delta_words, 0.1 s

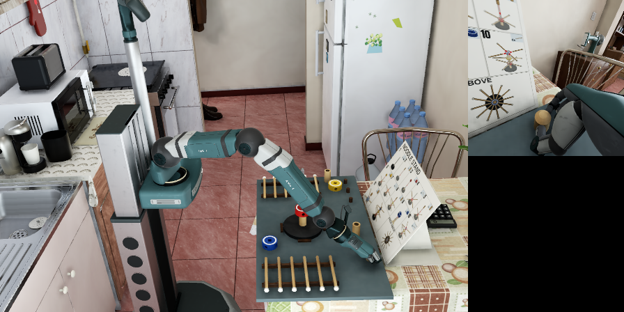R 390 1167 1262, 44 85 28, 54 0 -84, 16, tips 18 22 107, 18 61 108, 6 45 63. Base. Camera 1192, -4 50 87, 100 8 0

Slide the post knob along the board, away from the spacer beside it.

R left 1 close 15t500502499i501494497m500500500 B500500500
